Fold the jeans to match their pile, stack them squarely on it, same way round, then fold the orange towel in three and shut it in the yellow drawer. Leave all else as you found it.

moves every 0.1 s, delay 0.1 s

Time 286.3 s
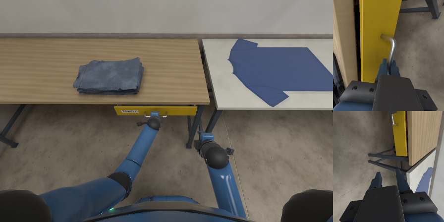C555 R539670331499574567500433574041e560651218 L481710388500571570501570429012e455649274 E500555

L500499504
hold
hold
hold
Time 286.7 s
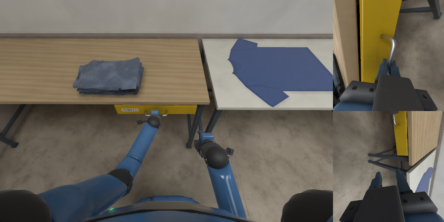C555 R539670331499574567500433574041e560651218 L481710390500571570501570429012e456649276 E500555

L500499501
L500499503
L500499504
L499499504
L499499504
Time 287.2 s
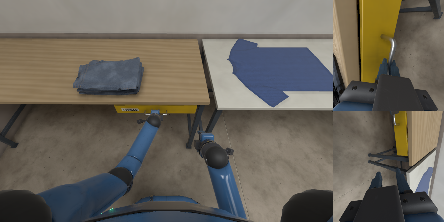C555 R539670331499574567500433574041e560651218 L481710391500571570501570429012e456648277 E500555

L500499504
L500499504
L500499504
L499499505
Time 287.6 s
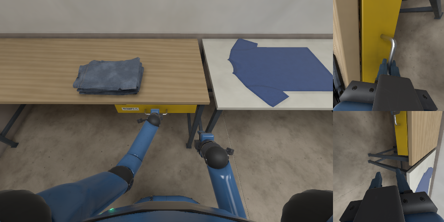C555 R539670331499574567500433574041e560651218 L481710392500571570501570429012e456648278 E500555

L499499505
L500499504
L500499504
L500499504
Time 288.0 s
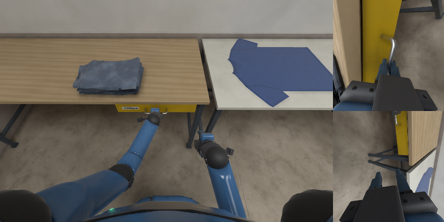C555 R539670331499574567500433574041e560651218 L481710394500571570501570429012e456647280 E500555

L499499504
L499499504
L499499505
L500499506
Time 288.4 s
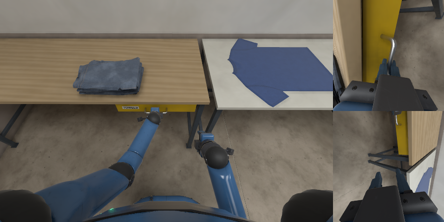C555 R539670331499574567500433574041e560651219 L481710395500571570501570429012e457646281 E500555

L499499507
L499499509
L500501501500500500500
L500500501
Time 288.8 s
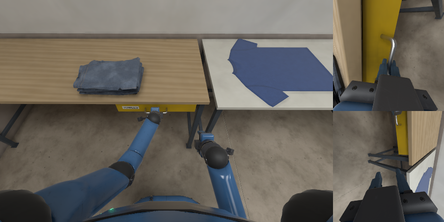C555 R539670331499574567500433574041e560651219 L481710395500571570501570429012e457646282 E500555

hold
hold
hold
hold
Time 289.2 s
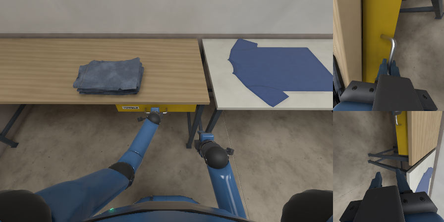C555 R539670331499574567500433574041e560651219 L481710395500571570501570429012e457646281 E500555

L500501501
hold
hold
hold
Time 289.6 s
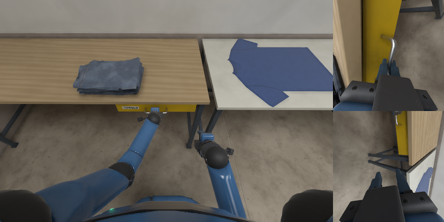C555 R539670331499574567500433574041e560651219 L481710395500571570501570429012e457646281 E500555

L500501500500500500524
hold
hold
hold
hold
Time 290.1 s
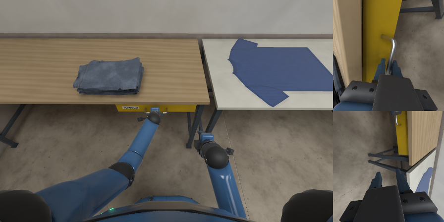C555 R539670331499574567500433574041e560651218 L481710395500571570501570429027e457646281 E500555

L500500499
hold
hold
L500494496501500500500
L499488491
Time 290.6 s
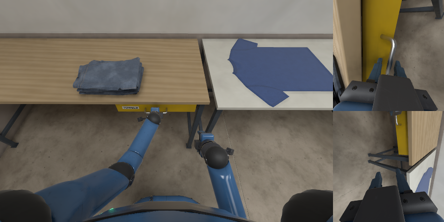C555 R539670331499575567500433575041e560651218 L481710394500571570501570429036e457647280 E500555

L499483484
L500480479
L499480477
L497481476
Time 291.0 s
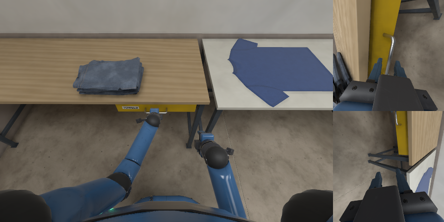C555 R539670331499574567500433574041e560651218 L481702387500571571501571429036e455650272 E500555

L494482476
L492483476
L491483476
L490484475
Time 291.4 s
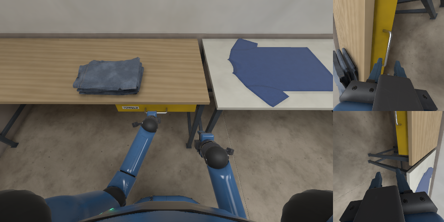C555 R539670331499574567500433574041e560651218 L478694376500571571501571429036e451653261 E500555

L490485475
L490485475
L490485476
L489486476
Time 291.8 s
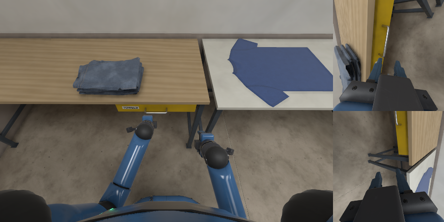C555 R539670331499574567500433574041e560651218 L473687364500571571501571429036e446655248 E500555

L488486475
L488486475499500501500
L488487476
L487487476
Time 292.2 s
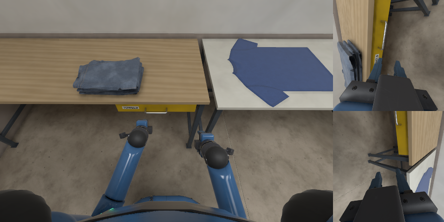C555 R539670331499574567500433574041e560651218 L469681354500571570500570429036e443655240 E500555

L486488475
L487488476
L489491480
L492494486
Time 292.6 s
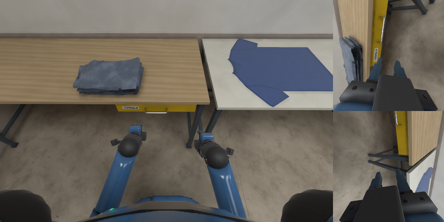C555 R539670331499574567500433574041e560651218 L463676343500571570500570429036e440654229 E500555

L496497493
hold
hold
hold
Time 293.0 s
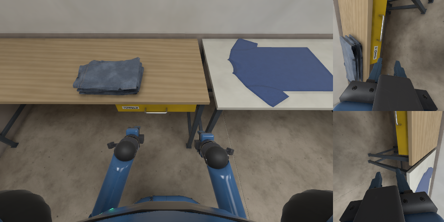C555 R539670331499574567500433574041e560651218 L461675340499571570500570429036e439653225 E500555

hold
hold
hold
hold
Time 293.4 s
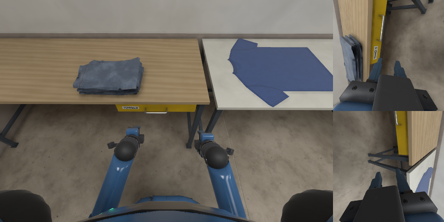C555 R539670331499574567500433574041e560651218 L461675341499571570500570429036e439653225 E500555

hold
hold
hold
hold
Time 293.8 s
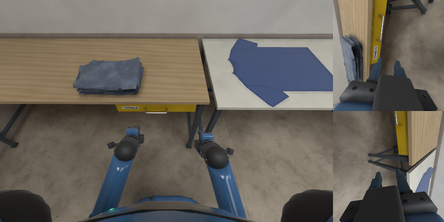C555 R539670331499574567500433574041e560651218 L461675341499571570500570429036e439653225 E500555

done
